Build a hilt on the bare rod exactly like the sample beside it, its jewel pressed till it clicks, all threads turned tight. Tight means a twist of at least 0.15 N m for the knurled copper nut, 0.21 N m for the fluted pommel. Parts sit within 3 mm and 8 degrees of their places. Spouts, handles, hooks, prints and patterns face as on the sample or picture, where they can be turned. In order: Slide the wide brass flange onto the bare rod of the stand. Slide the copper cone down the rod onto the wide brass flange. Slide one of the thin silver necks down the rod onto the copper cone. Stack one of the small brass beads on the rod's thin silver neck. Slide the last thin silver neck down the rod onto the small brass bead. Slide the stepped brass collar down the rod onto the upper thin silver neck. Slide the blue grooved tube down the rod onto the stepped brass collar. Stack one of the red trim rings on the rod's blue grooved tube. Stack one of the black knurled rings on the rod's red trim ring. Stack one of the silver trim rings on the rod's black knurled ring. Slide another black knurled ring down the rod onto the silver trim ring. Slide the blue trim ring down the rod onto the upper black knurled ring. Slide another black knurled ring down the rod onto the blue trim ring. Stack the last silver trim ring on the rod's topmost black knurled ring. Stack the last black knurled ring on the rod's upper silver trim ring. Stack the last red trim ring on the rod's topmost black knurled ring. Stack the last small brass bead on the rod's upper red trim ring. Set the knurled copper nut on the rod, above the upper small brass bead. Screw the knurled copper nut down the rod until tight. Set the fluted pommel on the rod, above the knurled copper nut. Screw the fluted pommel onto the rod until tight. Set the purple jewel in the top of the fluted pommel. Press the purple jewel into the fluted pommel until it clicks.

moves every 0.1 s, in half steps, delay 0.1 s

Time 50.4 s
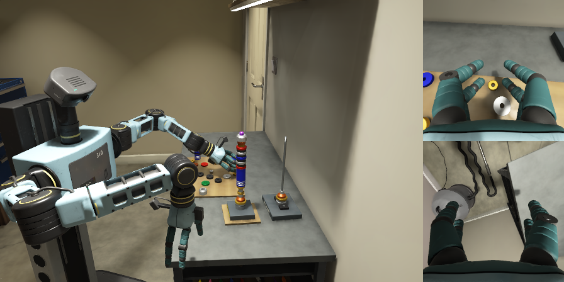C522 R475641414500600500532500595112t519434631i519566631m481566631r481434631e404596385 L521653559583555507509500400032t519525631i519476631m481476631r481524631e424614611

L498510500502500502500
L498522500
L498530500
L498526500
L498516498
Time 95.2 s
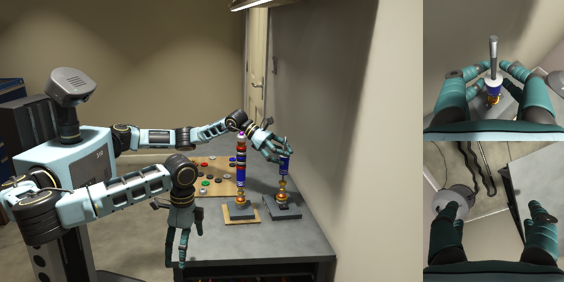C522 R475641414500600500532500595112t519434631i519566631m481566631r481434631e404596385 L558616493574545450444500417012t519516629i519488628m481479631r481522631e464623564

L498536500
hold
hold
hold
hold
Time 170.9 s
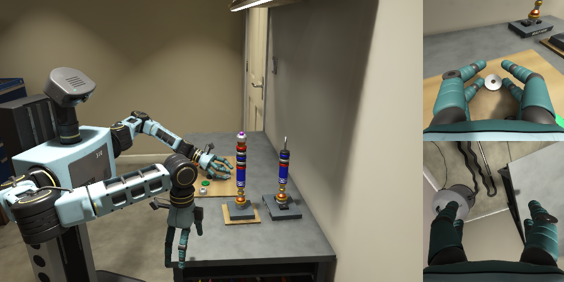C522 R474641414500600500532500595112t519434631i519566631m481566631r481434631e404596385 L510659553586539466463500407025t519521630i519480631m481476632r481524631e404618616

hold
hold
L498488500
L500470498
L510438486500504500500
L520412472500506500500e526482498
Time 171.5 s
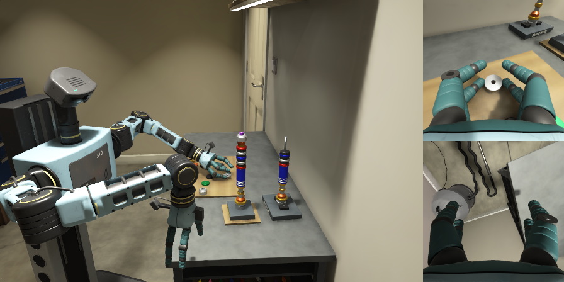C522 R475641414500600500532500595112t519434631i519566631m481566631r481434631e404596385 L511656553585539466463500407024t519521630i519481630m481476631r481524631e404618616

L533396454500510500500e548482496
L541390443500512498500
L548390435500512498500
L550390433500512498500
L550390433500512500500
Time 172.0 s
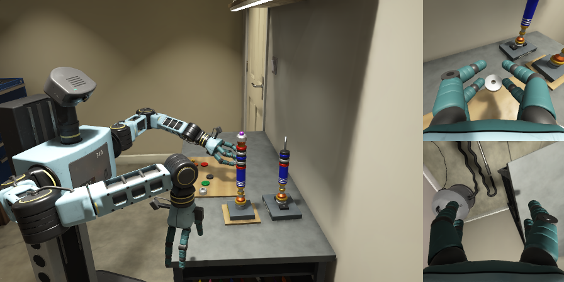C522 R475641414500600500532500595112t519434631i519566631m481566631r481434631e404595385 L519636543583540460457500410024t519521630i519481630m481476631r481524631e413614614

L550390433500514500500
L548390433500514498500
L550390433500514498500
L550390433500512498500
L550390433500512498500
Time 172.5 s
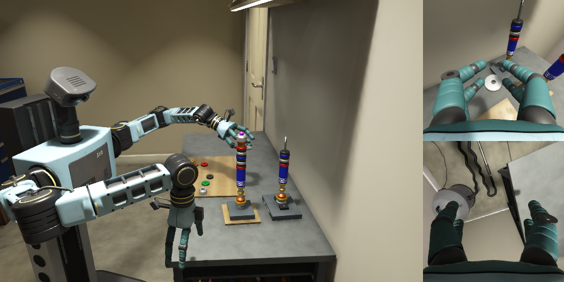C522 R475641414500600500532500595112t519434631i519566631m481566631r481434631e404595385 L530613529578540452448500415024t519521630i519481630m481476631r481524631e432611607

L548390433500512498500
L550392431498512498500e573458427
L553400427498514498500e573454415
L560412421500514498500
L569438412500512498500
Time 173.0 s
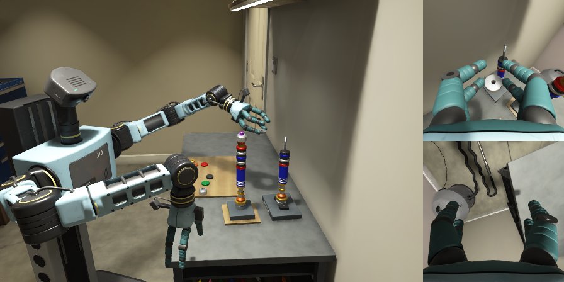C522 R475641414500600500532500595112t519434631i519566631m481566631r481434631e404595385 L542591514573540444439499420024t519521630i519481630m481476631r481524631e449603593

L575464403500512498500
L577486400500512498500
L574500405500510498500
L561508423499508496500
L544510446
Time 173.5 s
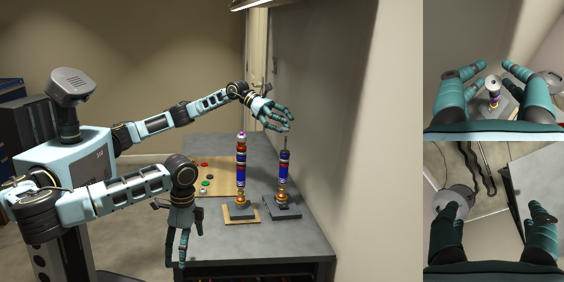C522 R475641414500600500532500595112t519434631i519566631m481566631r481434631e404595385 L557585494567540437432499427024t519521630i519481630m481476631r481524631e462597569

L524508472
L511504490
hold
L500500502500500500500
hold
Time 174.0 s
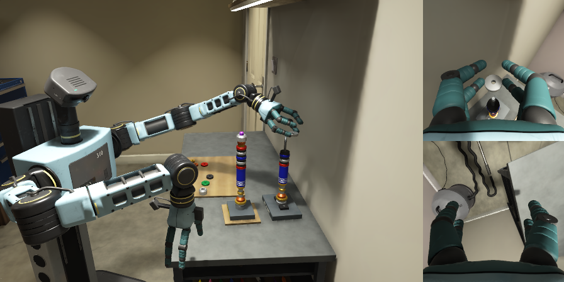C522 R474641414500600500532500595112t519434631i519566631m481566631r481434631e404595385 L562586489566539436431500428024t519521630i519481630m481476631r481524631e464596558

hold
hold
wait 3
L487498508
L478500516
L473502523
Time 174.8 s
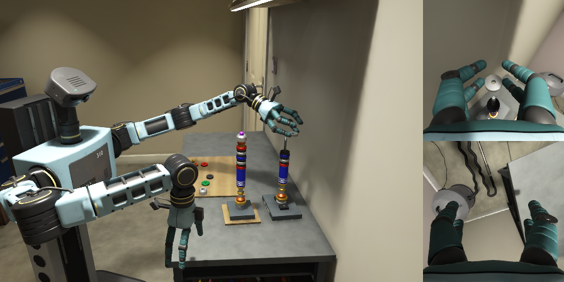C522 R475641413500600500532500595112t519434631i519566631m481566631r481434631e404595385 L561587489566539436431500428024t519521630i519481630m481476631r481524631e464596559

L473506523
L479508518
L485510510
L491510506500500500500
L494512501
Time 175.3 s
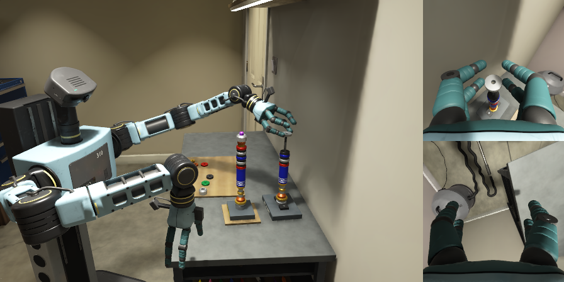C522 R475641414500600500532500595112t519434631i519566631m481566631r481434631e404595385 L557588493566539436431500428024t519521630i519481630m481476631r481524631e463598566

L496516501
L498524500
L498534500
L498544498
L496550501
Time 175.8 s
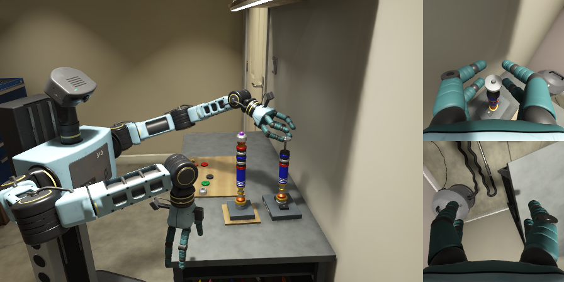C522 R475641414500600500532500595112t519434631i519566631m481566631r481434631e404595385 L557593493566539436431500428024t519521630i519481630m481476631r481524631e463601569

L496550501
L496540501
L498526500
L498514500
hold
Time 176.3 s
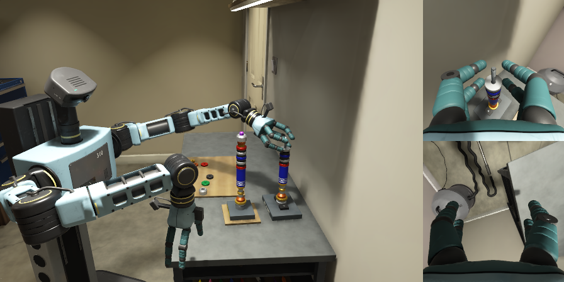C522 R475641414500600500532500595112t519434631i519566631m481566631r481434631e404595385 L557602493567539436431500428024t519521630i519481630m481476631r481524631e462605572

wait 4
Lt500501500i500499500m500504499r500497499
Lt500504501i500495501m500499500r500501500
Lt500508501i500490501m500495500r500505500
Lt500508501i500490501m500494500r500506501
Lm500494500
Lm500497500
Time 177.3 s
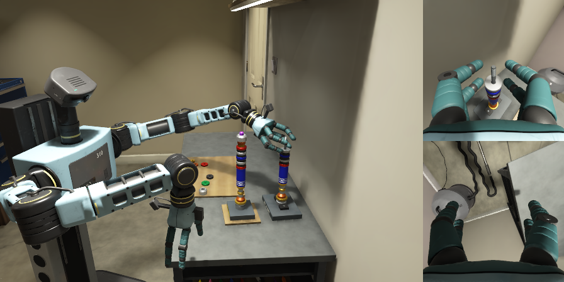C522 R475641414500600500532500595112t519434631i519566631m481566631r481434631e404595385 L557602493566539436431500428038t519528631i519473631m481473631r481528631e462605572

Li500498500
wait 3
L484500511
L470500525
L446506551
L424514571
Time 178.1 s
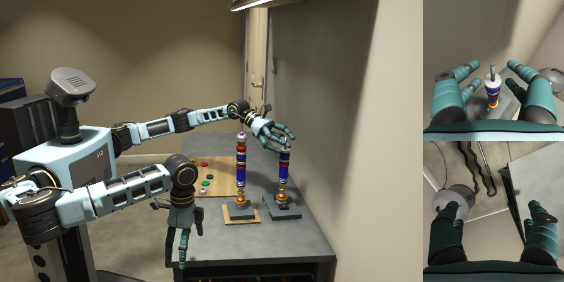C522 R475641413500600500532500595112t519434631i519566631m481566631r481434631e404595385 L556603494567539436431500428044t519530631i519470631m481470631r481530631e461605574

L412534583502504502500
L406554584503506504500
L408570582505506505500
L408578580505506505500
L410580579505508505500
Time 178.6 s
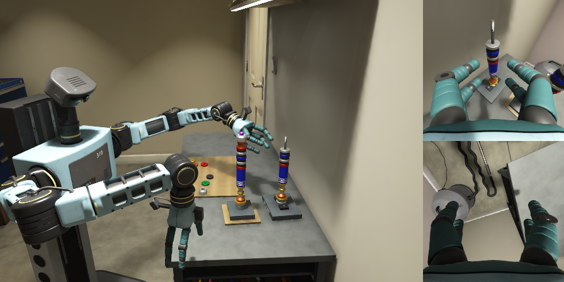C522 R475641414500600500532500595112t519434631i519566631m481566631r481434631e404595385 L539610510565540436430501429044t519530631i519470631m481470631r481530631e448610595

L408580580505508505500
L410580579505508505500
L410580579505508505500
L410580579505508505500e390496546
L410580579505506505500e391500538
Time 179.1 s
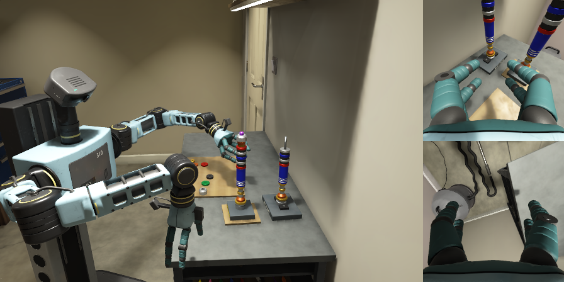C522 R475641414500600500532500595112t519434631i519566631m481566631r481434631e404595385 L520627527561544434427501432044t519530631i519470631m481470631r481530631e426612610

L410580579505506505500
L410580579505506505500
L411578577505508505500
L416572572503508506500
L433560560503506506500
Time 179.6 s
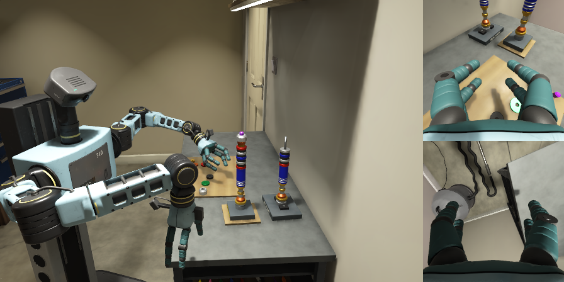C522 R474641414500600500532500595112t519434631i519566631m481566631r481434631e404595385 L502644544557548433424501435044t519530631i519470631m481470631r481530631e402612616

L450542543
L470526525
hold
hold
hold
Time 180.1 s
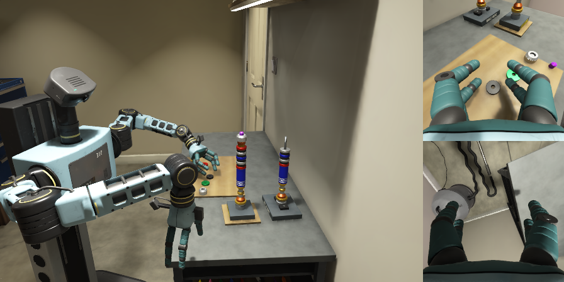C522 R475641414500600500532500595112t519434631i519566631m481566631r481434631e404595385 L492653552555549432422500437044t519530631i519470631m481470631r481530631e390614616

hold
L498510502502502500500t500499500i500501500m500501500r500498500
L498522502t500495499i500506499m500506499r500493498
L498528502t500499500i500501500m500501500r500499500
L498526502
L498516500
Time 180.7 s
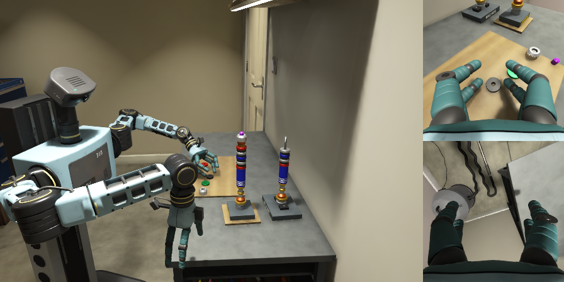C522 R475641414500600500532500595112t519434631i519566631m481566631r481434631e404595385 L492656553554550432422500438039t519527631i519472631m481473630r481527631e391615616

Li500499500r500501500
L498502498
hold
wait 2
L496502501t500488500i500511500m500511500r500488500
L496504499
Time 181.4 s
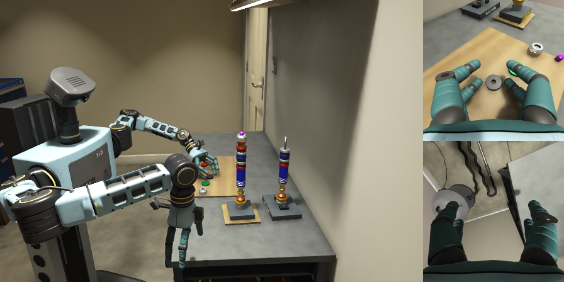C522 R475641414500600500532500595112t519434631i519566631m481566631r481434631e404595385 L492658553554550432422500438042t519529631i519471631m481471631r481529631e391615616

L498504498498500500500t500488500i500512500m500512500r500488500
Li500505500m500499500r500499500
Li500504500r500500499
Lt500498499i500503499m500507498r500493498
Lt500497499i500504499m500509498r500491498
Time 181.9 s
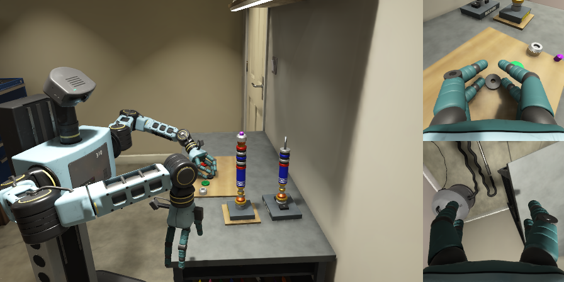C522 R474641414500600500532500595112t519434631i519566631m481566631r481434631e404595385 L491659553554550432422500438016t519515631i519483631m481477632r481522632e391616616

Lt500498499m500509498r500491498
Li500502499
L500498500
L500484500
L503462495
L517430481500498500500
L535408464500496500500e539484504
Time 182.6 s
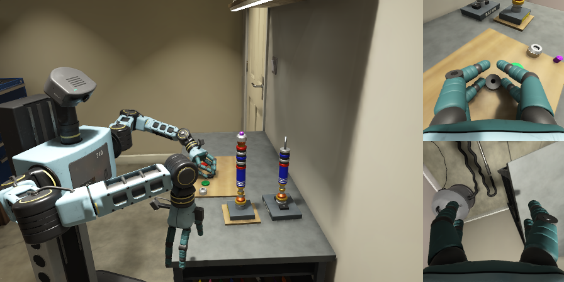C522 R475641414500600500532500595112t519434631i519566631m481566631r481434631e404595385 L492657553554550432422499438009t519512630i519487629m481478631r481521631e391615616

L552396447500494500500
L565394437500494500500
L570394432500492498500
L572394430500492498500
L572394430500492498500
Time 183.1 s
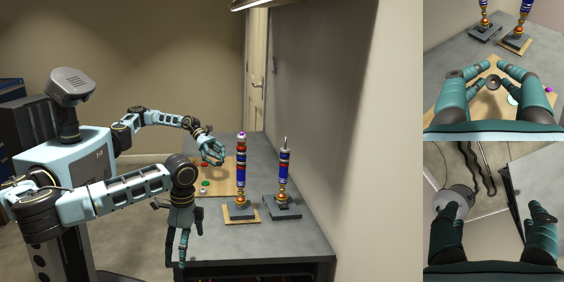C522 R475641414500600500532500595112t519434631i519566631m481566631r481434631e404595385 L503637543555551434424499435009t519512630i519487629m481478631r481521631e405611616

L572394430498492498500
L572394430498492498500
L572394430498492498500
L572394430500490498500
L572392430500490498500e613476421
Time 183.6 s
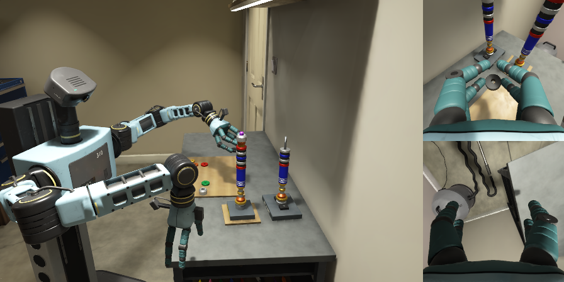C522 R475641414500600500532500595112t519434631i519566631m481566631r481434631e404595385 L519615528559551437427499432009t519512630i519487629m481478631r481521631e430611609

L572392430500490498500
L573394427502492498500
L575402425502492498500
L581412422501492496500
L588434415499490496500
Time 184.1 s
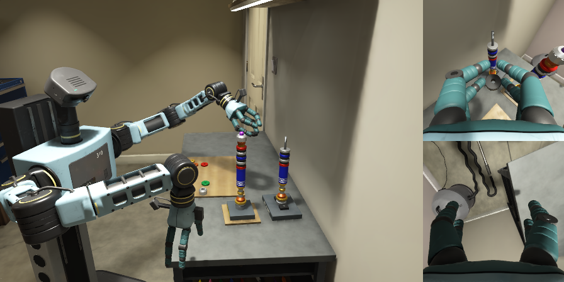C522 R475641414500600500532500595112t519434631i519566631m481566631r481434631e404595385 L535593514562551440431499428009t519512630i519487629m481478631r481521631e452605590

L595458410499490496500
L596484407500490498500
L593500412
L574506429501492496500
L553508449501494496500
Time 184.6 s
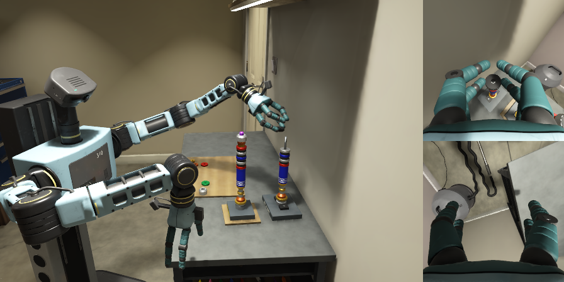C522 R475641414500600500532500595112t519434631i519566631m481566631r481434631e404595385 L555585495565551443435498424009t519512630i519487629m481478631r481521631e463596562

L528504473
hold
hold
hold
hold
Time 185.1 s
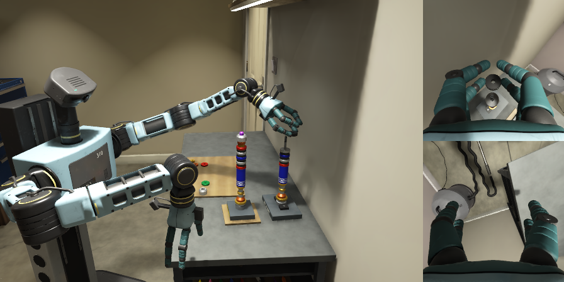C522 R474641414500600500532500595112t519434631i519566631m481566631r481434631e404595385 L562586488567550445437500423009t519512630i519487629m481478631r481521631e464593550

hold
hold
L489500510
L481502517
L473504523
L471506523
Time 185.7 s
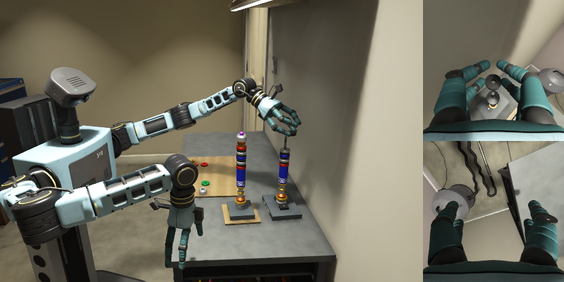C522 R475641413500600500532500595112t519434631i519566631m481566631r481434631e404595385 L561586490567550445437500422009t519512630i519487629m481478631r481521631e464594553

L478508516500500500500
L485510508
L492514503
L494516501
L496522501
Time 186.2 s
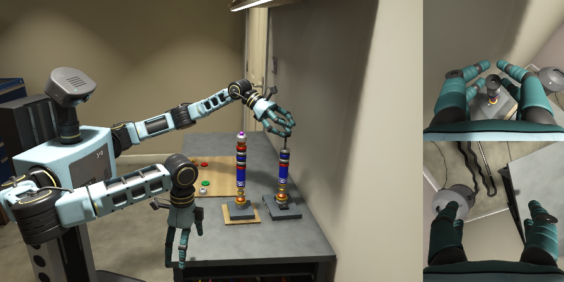C522 R475641414500600500532500595112t519434631i519566631m481566631r481434631e404595385 L557589493567550446437500422009t519512630i519487629m481478631r481521631e464597560

L496530501
L498544500
L498554500
L498548500
L498534500
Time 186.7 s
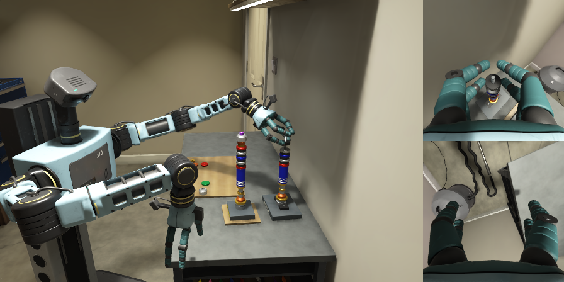C522 R475641414500600500532500595112t519434631i519566631m481566631r481434631e404595385 L557597493567550446437500422009t519512630i519487629m481478631r481521631e464601564

L496518501
L496506501
hold
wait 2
Lt500504500i500496501m500504499r500496499
Lt500511501i500489502m500498500r500503500
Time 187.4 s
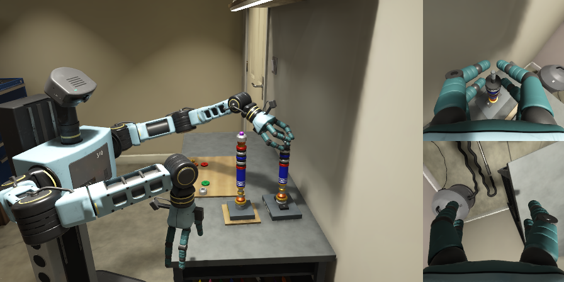C522 R475641414500600500532500595112t519434631i519566631m481566631r481434631e404595385 L557600493567550446437500422009t519512630i519487629m481478631r481521631e464603566

Lt500515501i500485502m500494500r500507500
L498500500t500513501i500487501m500493500r500508500
Lt500507500
Lm500497500r500503500
Lm500499500
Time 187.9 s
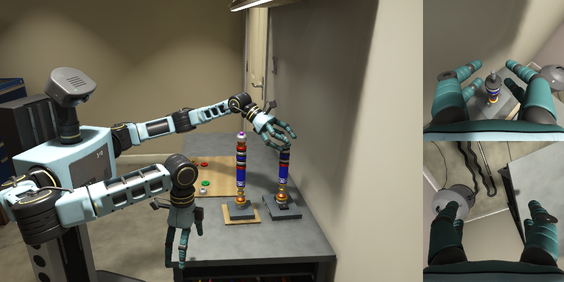C522 R475641414500600500532500595112t519434631i519566631m481566631r481434631e404595385 L557601493567550446437500422040t519528631i519472631m481472631r481529631e464603566

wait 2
L485498510
L471498521
L448502543
L429508562
L418522580500498500500
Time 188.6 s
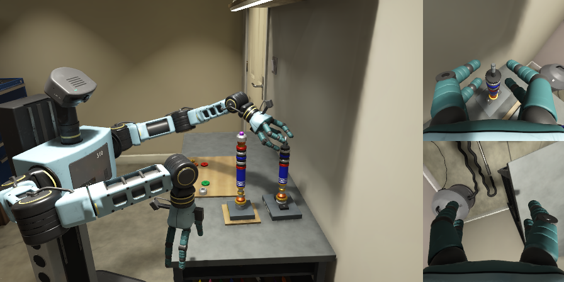C522 R475641413500600500532500595112t519434631i519566631m481566631r481434631e404595385 L554601496568550446437500422042t519529631i519471631m481471631r481529631e462604571

L417536590500496500500
L420550594500494500500
L424558595498494500500
L424560595498494500500
L425560597500494500500
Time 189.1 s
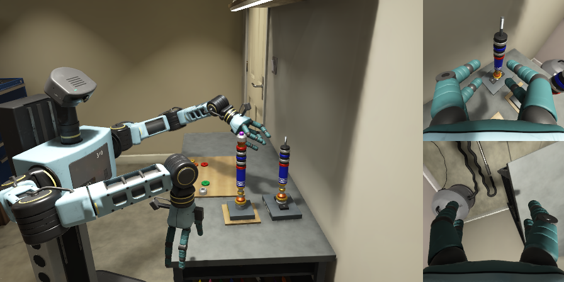C522 R475641414500600500532500595112t519434631i519566631m481566631r481434631e404595385 L538608514570549448440500420042t519529631i519471631m481471631r481530631e449610594

L425560597500494500500
L425560597500494500500
L426560595498492500500
L426560595500492498500
L426562595500492500500e373496539
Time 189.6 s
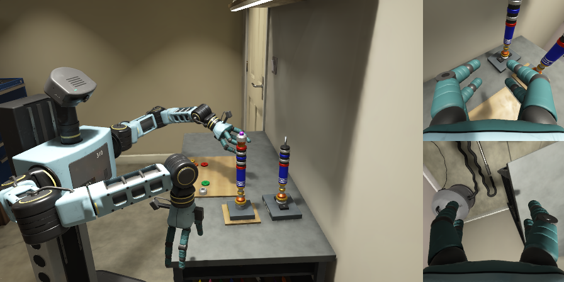C522 R475641414500600500532500595112t519434631i519566631m481566631r481434631e404595385 L523621534573547451444500417042t519529631i519471631m481471631r481530631e426611610

L425560597500494500500e369496527
L427560597498494500500e369498517
L427560597498494498500e373494504
L427560597498492498500e374504496
L427560597500492498500
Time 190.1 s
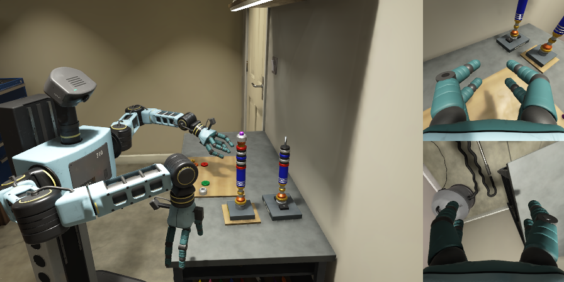C522 R475641414500600500532500595112t519434631i519566631m481566631r481434631e404595385 L508633555576546454449500414042t519529631i519471631m481471631r481530631e398610616

L427558597500492498500
L427560597500492500500
L430558594498492500500
L435554587498494500500
L446544569498496498500
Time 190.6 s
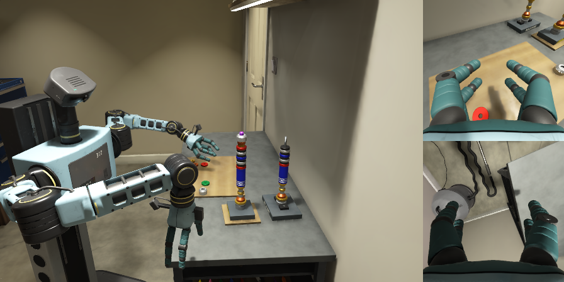C522 R474641414500600500532500595112t519434631i519566631m481566631r481434631e404595385 L493646575580544459454500411042t519529631i519471631m481471631r481530631e374616611

L459532549
L476518528500498500500
hold
hold
hold
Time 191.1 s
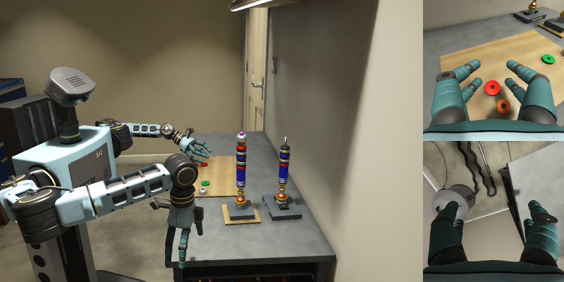C522 R475641414500600500532500595112t519434631i519566631m481566631r481434631e404595385 L485653585581543460456500410042t519529631i519471631m481471631r481530631e364624606

hold
L498512500
L498524502
L498530502
L498528500
L498518500
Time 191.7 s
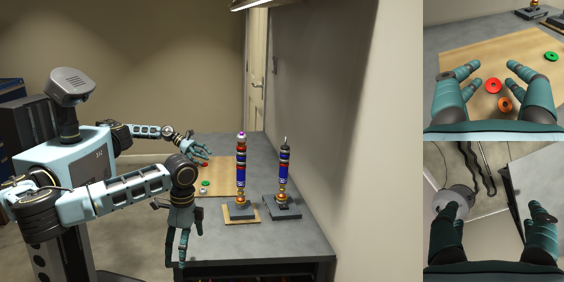C522 R475641414500600500532500595112t519434631i519566631m481566631r481434631e404595385 L485656586581544460456500410042t519529631i519471631m481471631r481530631e364625606

hold
L498502498
hold
hold
hold
L500502500t500488500i500512500m500512500r500487500
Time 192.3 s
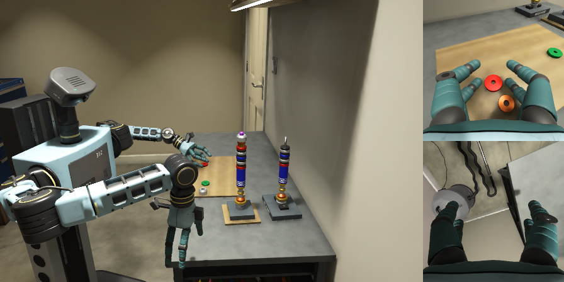C522 R475641414500600500532500595112t519434631i519566631m481566631r481434631e404595385 L485658586581544460456500410042t519529631i519471631m481471631r481530631e365626606

L500506500
Lt500489500i500512500m500512500r500488500
Lt500500499i500502499m500504498r500495498
L500506500502498502500t500502499i500500498m500506497r500494497
hold
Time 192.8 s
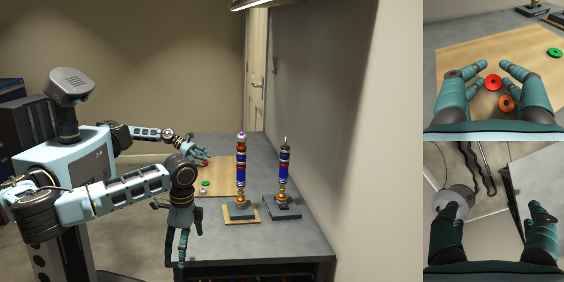C522 R474641413500600500532500595112t519434631i519566631m481566631r481434631e404595385 L485659586581543460456500410019t519517631i519482631m481476632r481523632e365626606

L498504500i500500499m500506498
hold
hold
hold
L498488500
L502468498500502500500
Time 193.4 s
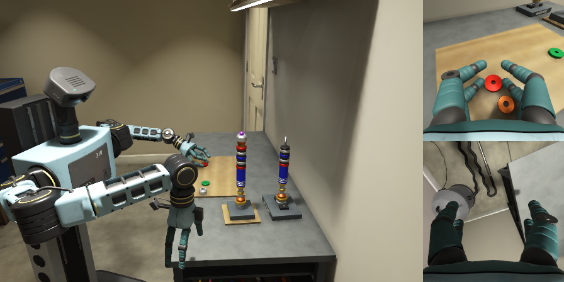C522 R474641413500600500532500595112t519434631i519566631m481566631r481434631e404595385 L485659585581544461457500410022t519520630i519481630m481476631r481523631e365625606

L515440479
L531418456500504500500
L550410433500506500500
L562412417500508498500
L568414410500510498500
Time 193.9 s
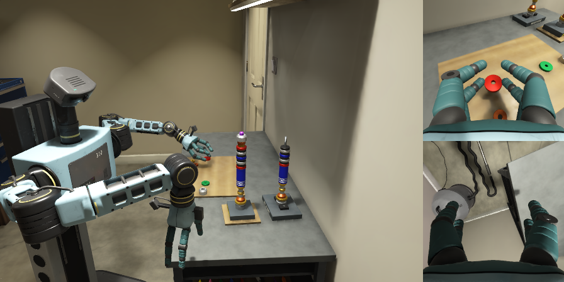C522 R474641414500600500532500595112t519434631i519566631m481566631r481434631e404595385 L490647580580545460455500411022t519520630i519481630m481476631r481523631e370617610

L570416406500510498500
L570414406500510498500
L570416406500508498500e616480514
L568414408500508498500e621500507
L570414408498508498500
